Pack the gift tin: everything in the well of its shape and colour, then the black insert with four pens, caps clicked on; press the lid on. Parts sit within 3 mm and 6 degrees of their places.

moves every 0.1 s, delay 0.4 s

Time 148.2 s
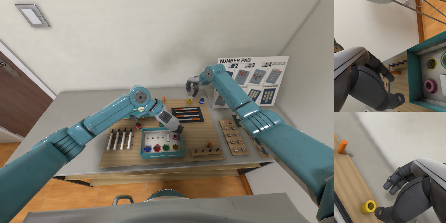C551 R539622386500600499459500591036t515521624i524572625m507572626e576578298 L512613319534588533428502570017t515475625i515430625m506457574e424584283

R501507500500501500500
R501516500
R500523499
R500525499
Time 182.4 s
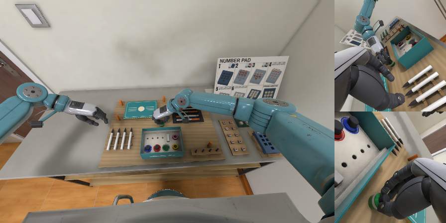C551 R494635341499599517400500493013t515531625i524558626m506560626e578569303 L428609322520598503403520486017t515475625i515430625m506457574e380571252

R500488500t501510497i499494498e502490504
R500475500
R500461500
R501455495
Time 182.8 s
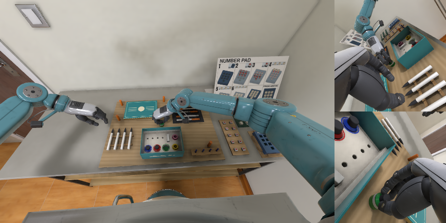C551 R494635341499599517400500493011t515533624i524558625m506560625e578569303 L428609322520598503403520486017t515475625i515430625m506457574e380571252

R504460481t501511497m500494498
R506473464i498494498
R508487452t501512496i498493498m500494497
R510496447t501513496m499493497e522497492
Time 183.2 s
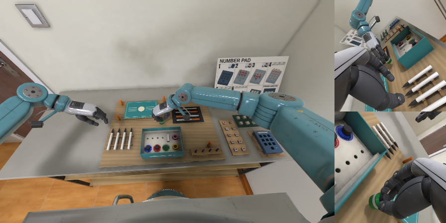C551 R494623341498598517400500493011t515533624i524558625m506560625e582561305 L428609322520598503403520486017t515475625i515430625m506457574e380571252

R510500445
R509502448
R507513461
R504524477
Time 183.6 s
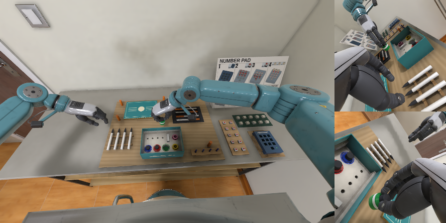C551 R497613325499598518400500493011t515533624i524558625m507560625e592558303 L428609322520598503403520486017t515475625i515430625m506457574e380571252

R502528489
R501525496
R500514500
hold
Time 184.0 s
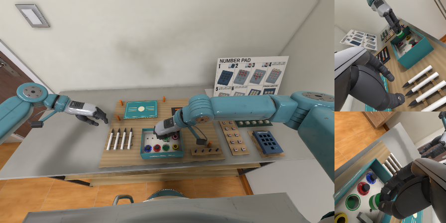C551 R501617306499598518400500493011t515533624i524558625m506559625e597563298 L428609322520598503403520486017t515475625i515430625m506457574e380571252

hold
hold
R499504500499500501500
R499508501498500501500
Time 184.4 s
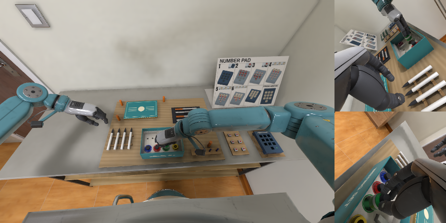C551 R501625304499598517400500493011t515533624i524558625m506559625e597567297 L428609322520598503403520486017t515475625i515430625m506457574e380571252

R500509501
R500507500
R500504499500500501500
R500501500
hold
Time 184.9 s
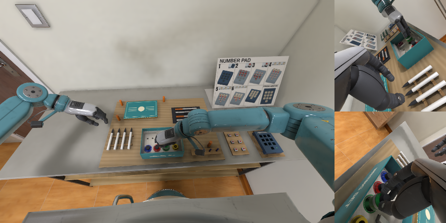C551 R501627305498599516400499493011t515533624i524558625m506559625e597568296 L428609322520598503403520486017t515475625i515430625m506457574e380571252

hold
R500502501
R500505500
R500507500
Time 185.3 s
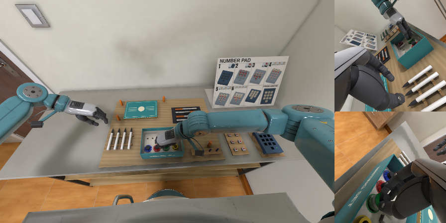C551 R501629304497599515400498493011t515533624i524558625m506559625e597569296 L428609322520598503403520486017t515475625i515430625m506457574e380571252

R500508500
R500510500
R500510500
R500506500
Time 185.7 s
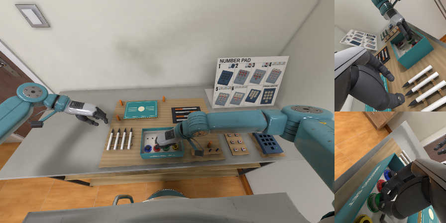C551 R501630305497599515400498493011t515533624i524558625m506559625e597569296 L428609322520598503403520486017t515475625i515430625m506457574e380571252

hold
hold
Rt501510497i499495498m500495498
Rt500503499i500498499m500498499
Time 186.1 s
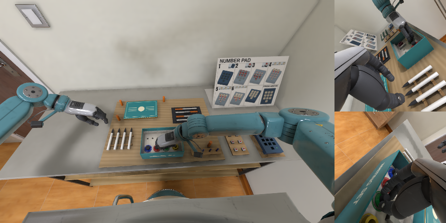C551 R501634305497599515400498493011t515533624i524558625m506559625e596571295 L428609322520598503403520486017t515475625i515430625m506457574e380571252

Rt500499500i500501500m500501500
Rt500499500i500502500
Rt500499500i500502500m500502500
Rt500498500i500503500m500503500
Rt500497500i500503500m500504500
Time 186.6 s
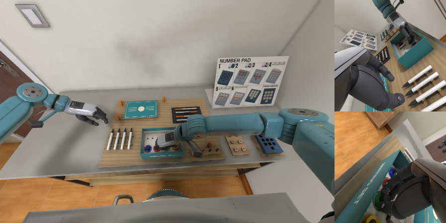C551 R501634305497599515400498493013t514531624i524558625m506560625e596571295 L428609322520598503403520486017t515475625i515430625m506457574e380571252

Rm500503500
Rt501499500i500503500
hold
Ri500502500
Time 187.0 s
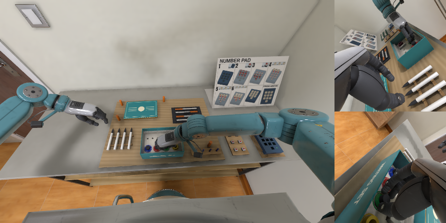C551 R501634305497599515400498493018t514529624i524561625m506563625e596571295 L428609322520598503403520486017t515475625i515430625m506457574e380571252

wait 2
R500488500
R500476500
R500472500
R500475500
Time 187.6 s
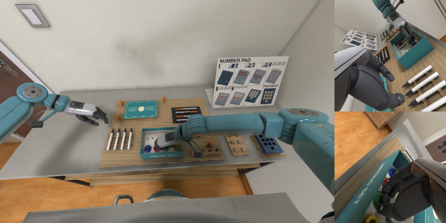C551 R501634305497599515400498493021t515528624i524565625m506565625e596571295 L428609322520598503403520486017t515475625i515430625m506457574e380571252

R500485500
R500495500
hold
hold
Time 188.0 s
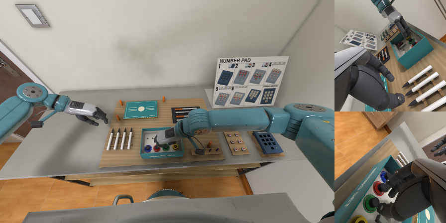C551 R501624305497599516400498493021t515528624i524565625m506565625e597566297 L428609322520598503403520486017t515475625i515430625m506457574e380571252

Rt500499501i500502501m500499500
Rt500491502i499512503m500492494
Rt500477502i496527502m499481477
Rt500466499i493534498m500480461
Rt500468497i493529496m500488458
Ri494516496m501499474
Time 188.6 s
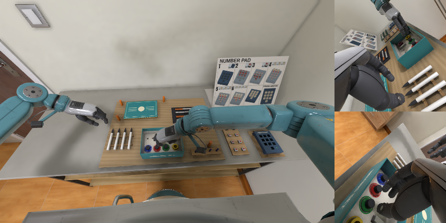C551 R501622305497599515400498493024t515526625i524568627m506563624e597566297 L428609322520598503403520486017t515475625i515430625m506457574e380571252

Ri497506498m501500487
hold
Ri500501500
R505497500501498500500t500509501i500495501m500500499
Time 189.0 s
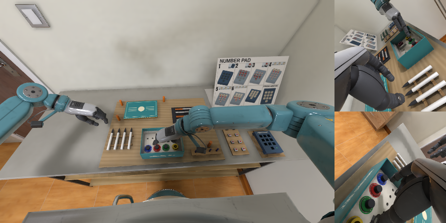C551 R501622305497599515400498493068t515491624i516604624m506544579e597566297 L428609322520598503403520486017t515475625i515430625m506457574e380571252

R514493499502495500500t500515501i500489501e513487498
R527493499504491500500t500515501i500487501
R540497498506488501500t500512500
R548500497507485502500t500512500i500491499
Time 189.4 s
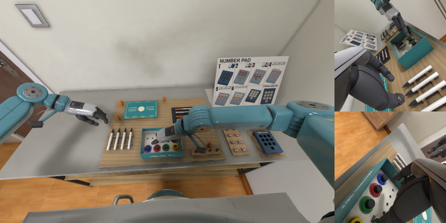C551 R502622304497599516400498492068t515490623i515603624m506543575e598565297 L428609322520598503403520486017t515475625i515430625m506457574e380571252

R552501496507484501500t500514500i500489500
R552500497507484501500t500513500i500488500
R552501498507484502500t500510500i500488500
R553501498507483503500t500509500i500488500
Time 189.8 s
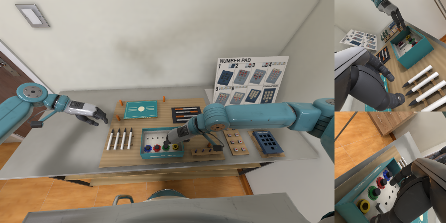C551 R517620304492597523403498475044t515507624i515589625m506544574e612557290 L428609322520598503403520486017t515475625i515430625m506457574e380571252

R554501497507483503500t500508500i500488500
R552501498507484503500t500509500i500488500
R550501498506484503500t500501499i500497499
R542502499505486503500t501506498i501493498m500500498
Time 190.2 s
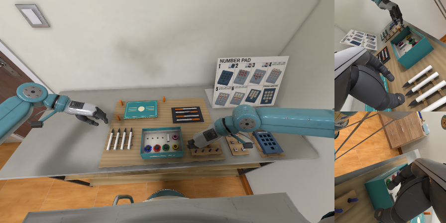C551 R539620303482594530412499453023t515521625i515574625m506544574e627550274 L428609322520598503403520486017t515475625i515430625m506457574e380571252

R531504499504490502500t500503500i500498500m499500500
R518504499502494501500t500502500i500497500m500500499
R507502500t500505499i500495499m500500498
Rt500500501i499500500m500500501
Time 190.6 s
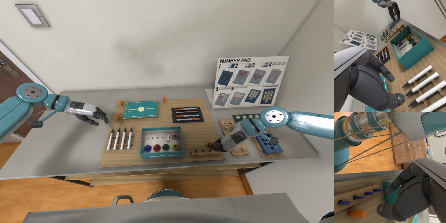C551 R559620303470589534424499435012t515527624i516565625m506544574e634546259 L428609322520598503403520486017t515475625i515430625m506457574e380571252

R500500500t500501500i500499500m500500501
Rt500505499i500496499m500500499
R500505500t500501500i500500501m500500501
R500515500t500499501i500502501
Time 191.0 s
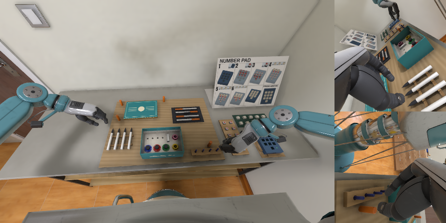C551 R564621302467588534428500431006t515531624i516561624m506543573e635546257 L428609322520598503403520486017t515475625i515430625m506457574e380571252

R500522500
R501525500
R500524500
R500521500501500499500e496505509
R500514500
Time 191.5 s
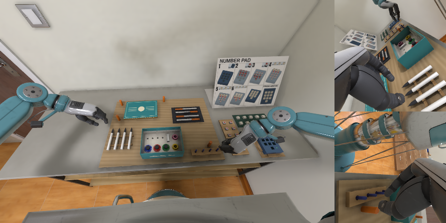C551 R564625302467588533428500431005t515532624i516561625m506543574e634548259 L428609322520598503403520486017t515475625i515430625m506457574e380571252

R500506500
hold
hold
Rt500506500i500495500
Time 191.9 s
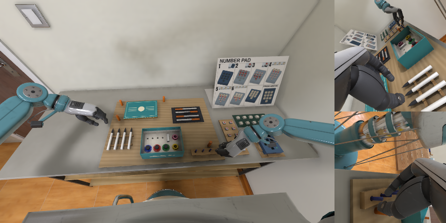C551 R564635302468588534428500431007t515531625i516562625m506543575e633550262 L428609322520598503403520486017t515475625i515430625m506457574e380571252

hold
Rt500506500i500495500
Rt500506500i501494500
Rt500506500i501495500
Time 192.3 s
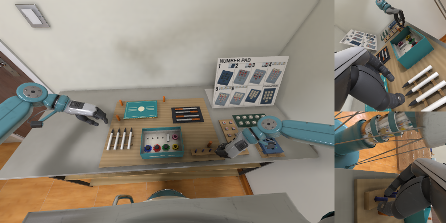C551 R564635302468588534428501431006t515532625i516562626m506543575e633550262 L428609322520598503403520486017t515475625i515430625m506457574e380571252

Rt500502499i500497499
Rt501506497i501494497m500500498
Rt501507497i501493497m500500497
Rt501509497i501492497m500500497
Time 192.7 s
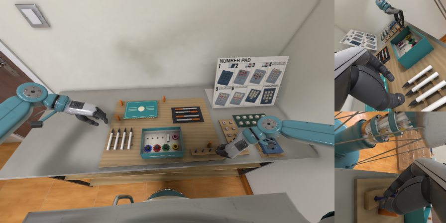C551 R564635302468588534428501431000t515538625i516557626m506543575e633550262 L428609322520598503403520486017t515475625i515430625m506457574e380571252

Ri501492498m500500497
Rm500500497
Rm500500497
hold
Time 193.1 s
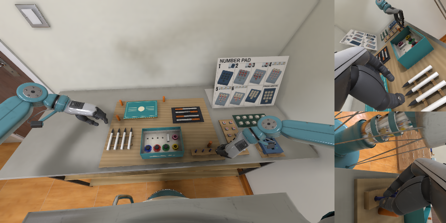C551 R564635302468588534428501431000t515538624i516556625m506544572e633550262 L428609322520598503403520486017t515475625i515430625m506457574e380571252

R500495500m500500497
R500487500
R501481500
R501479500m500501497
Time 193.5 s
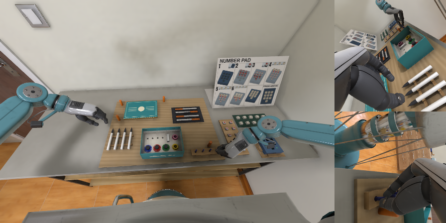C551 R564635302468588534428501431000t515538624i516556626m506544569e633550262 L428609322520598503403520486017t515475625i515430625m506457574e380571252

R496478501
R491478502500499500500
R481475503500497500500
R468471506499496501500
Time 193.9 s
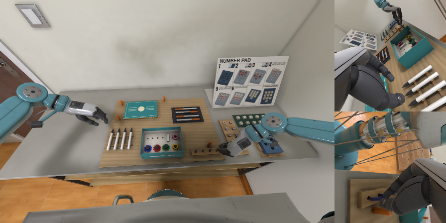C551 R564628302468588534428501431000t515538624i516556626m506544566e634548260 L428609322520598503403520486017t515475625i515430625m506457574e380571252

R457475508500496501500
R450485509500496500500e481505539
R446494509500495500500e475507545
R446498510500495500500e469509546
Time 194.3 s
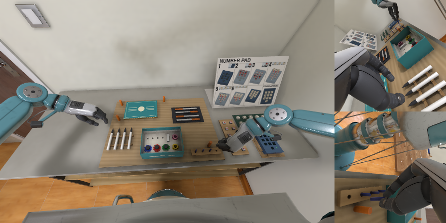C551 R556618304467588533430501428000t515538624i516556626m506545564e633546263 L428609322519598503403520486017t515475625i515430625m506457574e380571252

R446500510500496500500e465509544
R445500510500496500500
R445500509500496500500
R445499509501495501500
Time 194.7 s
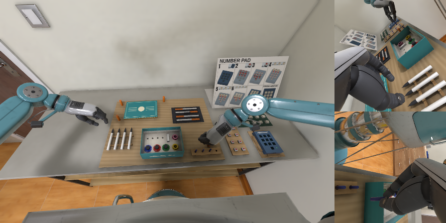C551 R534614307465589530435501424000t515538624i516556626m506545564e623550280 L428609322519598503403520486017t515475625i515430625m506457574e380571252

R446499510501495501500e453504530
R446500510500496500500e450502527
R446500510500496500500e448504523
R446502510501496500500e446506518
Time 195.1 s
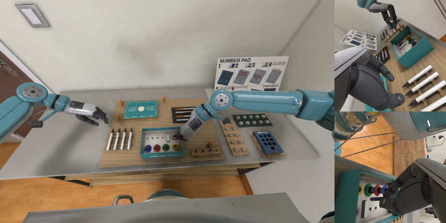C551 R510614311463589528441501420000t515538624i516556626m506545564e605553297 L428609322519598503403520486017t515475625i515430625m506457574e380571252

R454509508501496501500e454510510
R469522505
R485530503501499500500
R496529502
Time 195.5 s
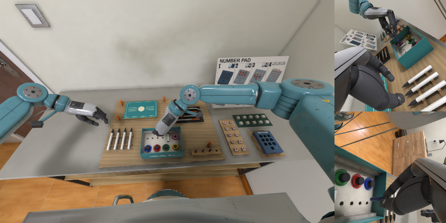C551 R487614315462589525446501416000t515538624i516556626m506545564e582555307 L428609322519598503403520486017t515475625i515430625m506457574e380571252

R500520500
R501509499
R500502500
hold
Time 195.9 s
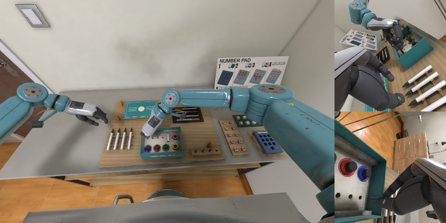C551 R478624317461589525448501414000t515538624i516556626m506545564e572562307 L428609322519598503403520486017t515475625i515430625m506457574e380571252

hold
R500501500498500502500
R501502500496500503500
R501505500496500503500
R500506500497500502500
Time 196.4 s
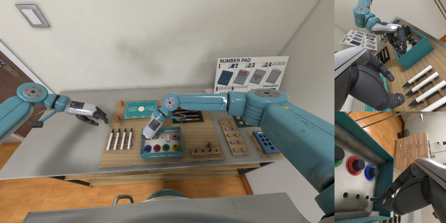C551 R478627317461589525448502415000t515538624i516556626m506545564e571564306 L428609322520598503403520486017t515475625i515430625m506457574e380571252

hold
hold
hold
R500503500
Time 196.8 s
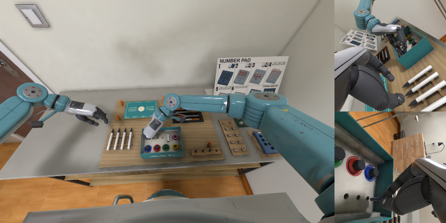C551 R478628316458588521448496415000t515538624i516556626m506545564e572567305 L428609322520598503403520486017t515475625i515430625m506457574e380571252

R500505500
R500507500
R500509500
R500510500t501507498
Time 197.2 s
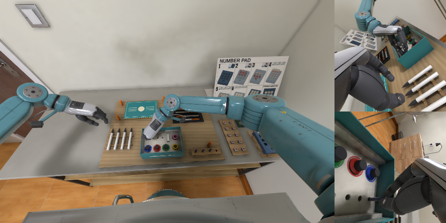C551 R478629316457588520448495415000t515538624i516556626m506545564e571568305 L428609322520598503403520486017t515475625i515430625m506457574e380571252

R500510500e497503499
R500506500e498501500
Re499500500
R500500500
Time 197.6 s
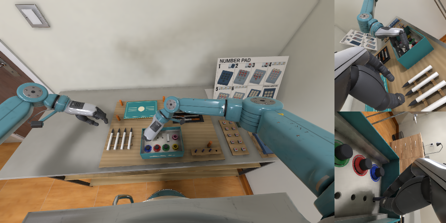C551 R478633316457588520448495415000t515538624i516556626m506545564e571570304 L428609322520598503403520486017t515475625i515430625m506457574e380571252

hold
Rt501506499i501494498
Rt500502499i500498499
Rt500499500i500501500
hold
